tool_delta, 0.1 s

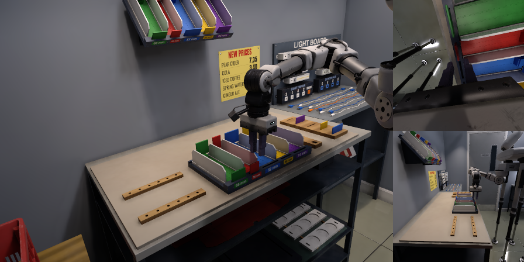R 163 371 754, -1 100 0, -57 -1 82, 24. Base. Camera 484, -3 36 93, 100 9 0

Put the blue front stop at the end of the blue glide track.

R458500496500500500500
